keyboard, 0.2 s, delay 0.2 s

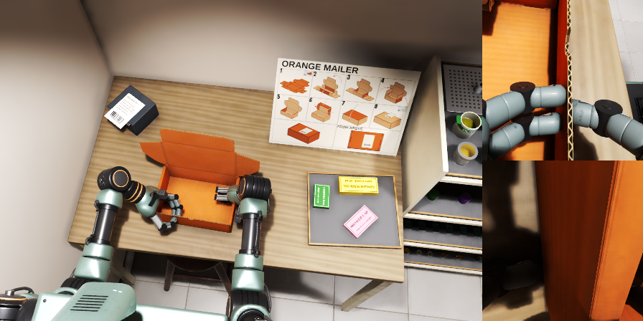R -31 1385 509, -27 94 21, -95 -30 11, 34, tips 0 -26 129, 12 25 131, -12 25 130. L -194 1342 435, 67 71 -23, -20 -13 -97, 0, tips 0 10 128, 12 -5 130, -12 -6 130. Base. Camera 1398, 0 91 42, 100 0 0

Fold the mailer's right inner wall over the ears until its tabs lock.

R> x3 thumb 0 3 -1 index 0 -2 0 middle 0 -3 1
